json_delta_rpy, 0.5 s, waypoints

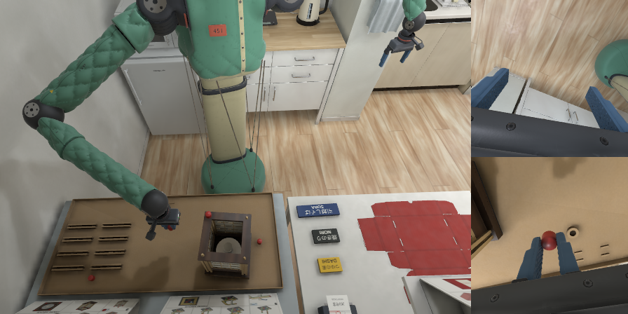R 670 -383 169, 0 0 -100, -26 -96 0, 20. L 150 848 316, 0 0 -100, 0 -100 0, 110. Base. Camera 1086 -186 1146, -56 11 -82, 24 97 -3

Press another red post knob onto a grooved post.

{"right": {"position": {"x": 110.7, "y": 78.3, "z": 104.7}, "rotation": {"roll": 0.0, "pitch": 0.3, "yaw": -2.2}, "grip": 0.00}, "left": {"position": {"x": -0.5, "y": -0.2, "z": 0.2}, "rotation": {"roll": 0.0, "pitch": -0.1, "yaw": 0.0}}}
